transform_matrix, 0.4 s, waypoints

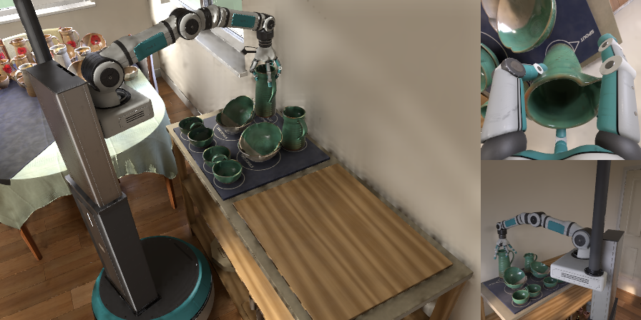R 802 -53 1068, 0 1 -100, 96 -28 -1, 79, tips 0 -47 145, 89 -29 146, 28 40 146, -27 38 146, -100 -32 140. Base. Camera -418 -1271 1900, 51 61 -61, 73 -68 -6
matrix: 0.279 0.960 -0.005 0.802 0.960 -0.279 0.006 -0.053 0.005 -0.006 -1.000 1.068; gripper: 0.079; thumb: 0.000 -0.047 0.145; index: 0.089 -0.029 0.146; middle: 0.028 0.040 0.146; ring: -0.027 0.038 0.146; little: -0.100 -0.032 0.140
base: 0.000 0.000 0.000

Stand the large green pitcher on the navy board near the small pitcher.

matrix: 0.281 0.960 -0.002 0.801 0.960 -0.281 0.005 -0.053 0.005 -0.003 -1.000 1.037; gripper: 0.064; thumb: 0.000 -0.018 0.135; middle: 0.011 0.014 0.135; ring: -0.011 0.012 0.135
